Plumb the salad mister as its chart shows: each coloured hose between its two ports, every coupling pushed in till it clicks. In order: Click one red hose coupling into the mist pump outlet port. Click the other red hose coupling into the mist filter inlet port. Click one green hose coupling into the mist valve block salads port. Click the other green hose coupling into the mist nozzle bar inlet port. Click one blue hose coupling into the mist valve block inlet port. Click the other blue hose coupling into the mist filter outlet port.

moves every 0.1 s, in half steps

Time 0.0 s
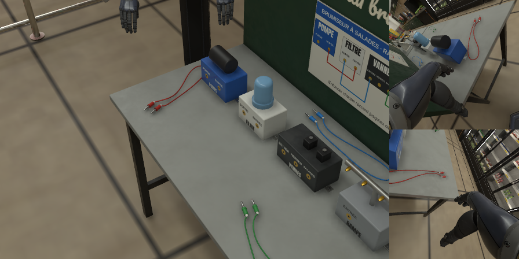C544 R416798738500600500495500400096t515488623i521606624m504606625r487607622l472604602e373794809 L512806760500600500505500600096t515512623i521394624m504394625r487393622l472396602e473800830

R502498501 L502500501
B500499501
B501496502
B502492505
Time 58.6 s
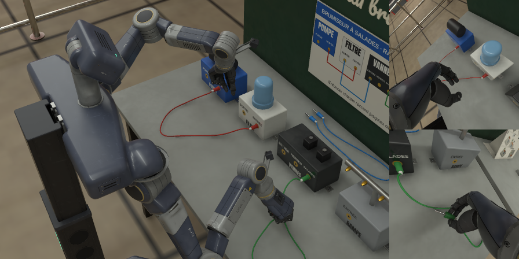C544 R545832497488598517591518463010t515534624i524559626m507560625r490542556l478541551e487809438 L513777591520596480534474410025t515473624i523434625m506434625r490460566l479461559e446726616

R583480450510558518500t503514496m499495498e561468516
R584484447514558517500t503515495i499491497m499494497e557466515
R586486447516556515500t503517494i498490497m500493497e550464513
R584488447515554513500e548462513
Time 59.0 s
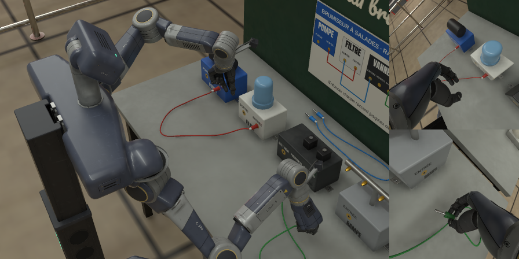C544 R566828485485592535559537428009t515535624i524560626m506559624r490543556l478542551e499801442 L513777591520596480534474410025t515473624i523434625m506434625r490460566l479461559e446726616

R566490458510540508500
R544492471507524503500
R521494485504512501500t503514496m500495498
R504496493t502511497i499492497m500496499
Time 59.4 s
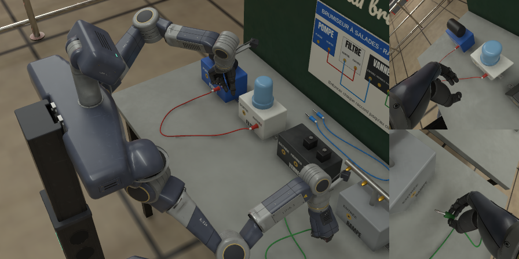C544 R575826480488590543545543422009t515535624i524559626m506559624r490543556l478542551e505796443 L513777591520596480534474410025t515473624i523434625m506434625r490460566l479461559e446726616

R498498499498502499500
hold
Rm500496498
R498500500
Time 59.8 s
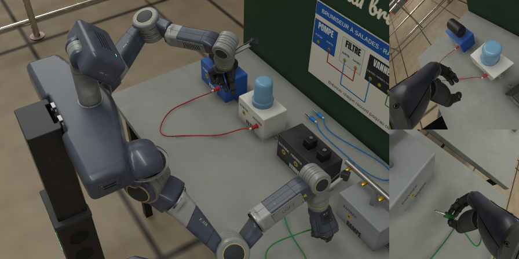C544 R575827480489590542545542421010t515534624i524559626m506559625r490543556l478542551e505796443 L513777591520596480534474410025t515473624i523434625m506434625r490460566l479461559e446726616

R503506503500502502500
R513514509499504504500
R529522518496510507500
R543528527492516510500
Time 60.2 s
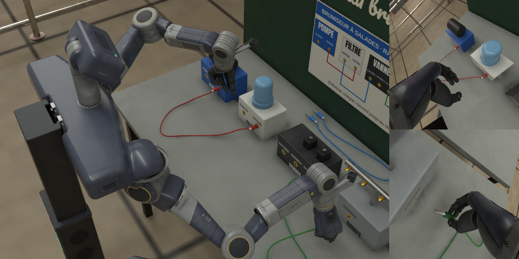C544 R580831483487591540538542418010t515534624i524559626m506559624r490543556l478542551e508794447 L513777591520596480534474410025t515473624i523434625m506434625r490460566l479461559e446726616

R548524530494514508500t503513496
R546514528497510505500t503514495i498492497m500495498
R534506521t503516495i498491497
R524498515t503517494i498490496m499494497
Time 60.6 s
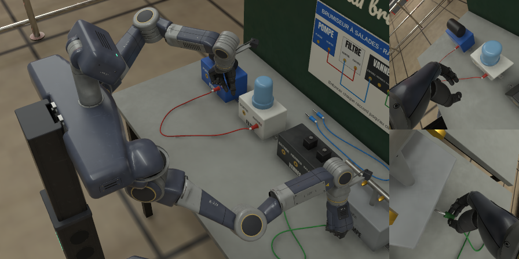C544 R589834488486591539531542415009t515535624i524559626m506559625r490543556l478542551e516786458 L513777591520596480534474410025t515473624i523434625m506434625r490460566l479461559e446726616

R517496510t502515495i498491497
R514496509t502511496i498492497m500496498
R508498506
R505498503 L498500500
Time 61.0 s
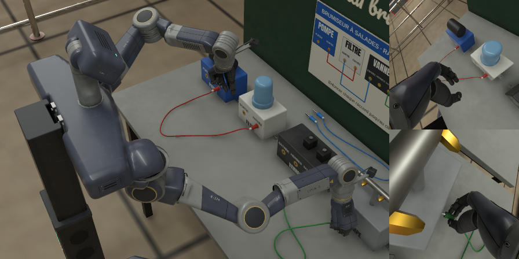C544 R593834490486591539532542415010t515534624i524559625m506559624r490543556l478542551e519782462 L513777591520596480534474410025t515473624i523434625m506434625r490460566l479461559e446726616

Ri498493498
hold
R496498501
hold
hold
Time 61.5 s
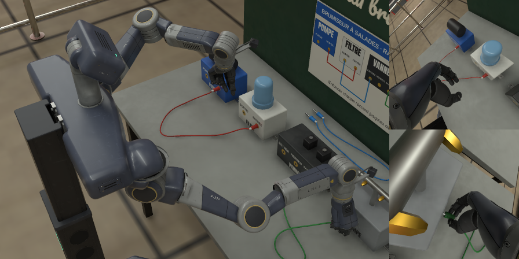C544 R593834490486591539532542415010t515534624i524559626m506559624r490543556l478542551e519782462 L513777591520596480534474410025t515473624i523434625m506434625r490460566l479461559e446726616

hold
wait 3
R497496503t503515496i499491497m499495498l500500501
R499496502t504524491i498486495m499490496r500500501
R501496504t505530487i497483493m499487494
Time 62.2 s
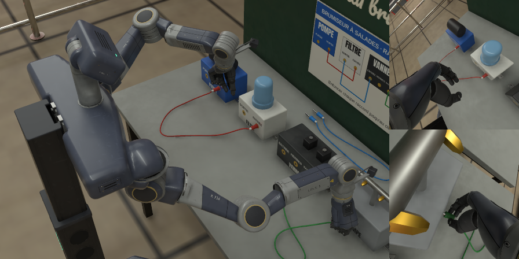C544 R593834491486591539532542415008t515535624i524559626m506559624r490543556l478542551e519782462 L513777591520596480534474410025t515473624i523434625m506434625r490460566l479461559e446726616

R501496506t505530486i496482492
R506496509t504533484m500486493r500501499
R511494512t505537481i496479491m500484492l501500499
R514494515t506540477i496477490m499482490
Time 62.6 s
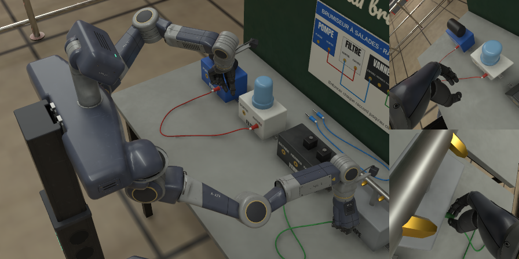C544 R594834491486591539531542414007t515536624i525559625m508558624r490543556l478542551e520780464 L513777590520596480534474410025t515473624i523434625m506434625r490460566l479461559e446726616

R514494517t506542475i495477489m497481489
R515492519
R515494521t507542475i496475488m498480489
R517494521
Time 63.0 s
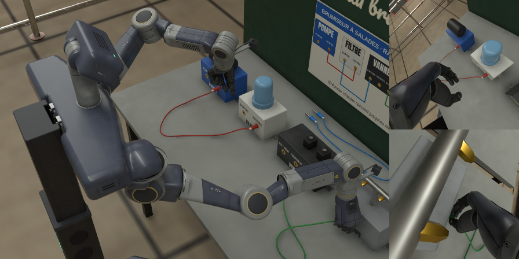C544 R597834492485591539530541414007t513537623i521560626m504559624r490543556l478542551e521776468 L512777590520596480534474410025t515473624i523434625m506434625r490460566l479461559e446726616

R517494521
R510496516
hold
hold
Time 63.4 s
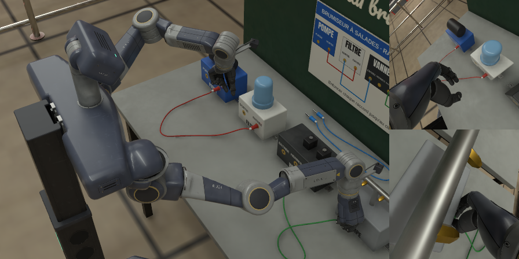C544 R598834493485591539531541414007t511538623i521560626m503559624r490543556l478542551e522774471 L513777590520596480534474410025t515473624i523434625m506434625r490460566l479461559e446726616

hold
R497498507t509540477i498475489
R497498503500498500500t507530485i499481492m503485492r500499502l500499501
R496498501t504508497i500496498m503497498r500499504l501498505
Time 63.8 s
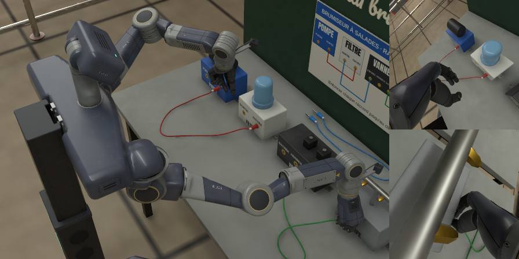C544 R598834493485591538531541414007t512537624i523559626m504559624r490543556l478542551e522775470 L513777591520596480534474410025t515473624i523434625m506434625r490460566l479461559e446726616

Rt503492501i501506500m502506501r500496507l501498508
Rt502490501i501507500m500508501r500498508
R497494503t502489501i501506500m501508501r500499505
R490478494t500494500r500500503l500500502
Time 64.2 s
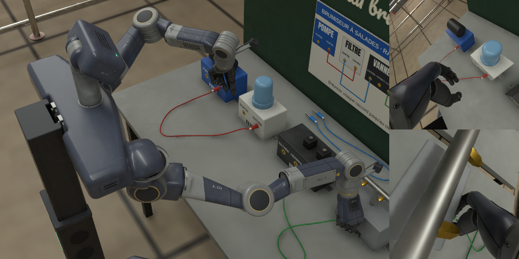C544 R598833494485591538532541415025t516527624i524567626m506568625r490540565l479540559e522775470 L513777591520596480534474410025t515473624i523434625m506434625r490460566l479461559e446726616

R480458486500498500500t500499500i500501500m500501500
R462430488498486499500i500499500m500499500e492512450
R447410500495470495500m500498500e491510445
R443402522492456494500
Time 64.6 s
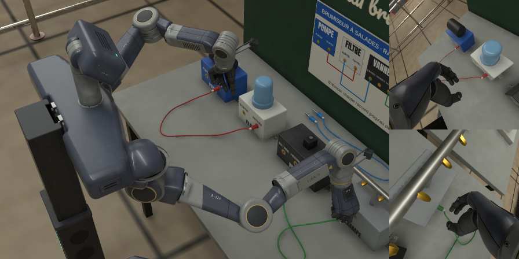C544 R590817492483593533545538419024t515527624i524566626m506567625r490540566l479539560e520778459 L513777590520596480534474410025t515473624i523434625m506434625r490460566l479461559e446726616

R450400541492446492500
R467402561491442490500
R485406574491438488500
R501414584493438487500
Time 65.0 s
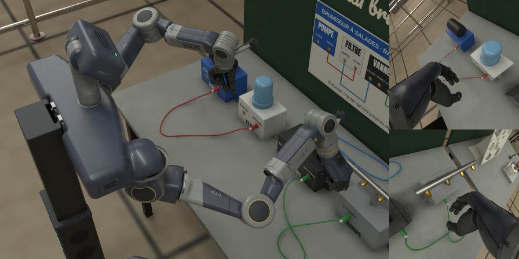C544 R584796505480596518579527446024t515527624i524566626m506566625r490540566l479539560e522774459 L513777591520596480534474410025t515473624i523434625m506434625r490460566l479461559e446726616

R516422585497440486500e521442538
R528430584499446486500
R535438578501454487500
R531456562502466491500
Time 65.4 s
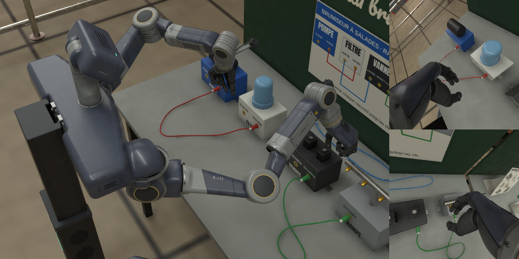C544 R591782523483598510596519480024t515527624i524566626m506566625r490540566l479539560e526761468 L513777591520596480534474410025t515473624i523434625m506434625r490460566l479461559e446726616

R522474540501480494500
R510488518501490496500
hold
R498498499
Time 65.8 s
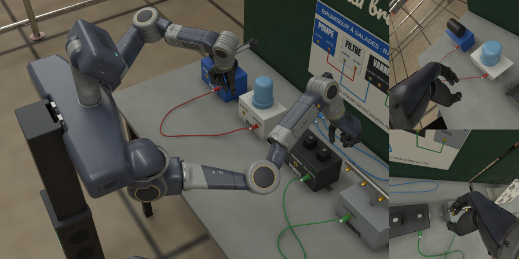C544 R593780527484598509598517487024t515527624i524566626m506566625r490540566l479539560e526758473 L513777591520596480534474410025t515473624i523434625m506434625r490460566l479461559e446726616

hold
hold
B504505500
B510514500
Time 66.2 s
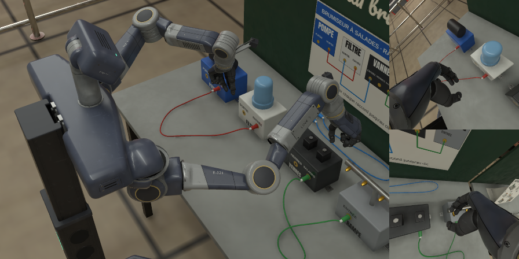C544 R593780527484598509598517486024t515527624i524566626m506566625r490540566l479539560e526758474 L513777591520596480534474410025t515473624i523434625m506434625r490460566l479461559e446726617

B517524500
B523533500
B529540499
R497498505 B533546499
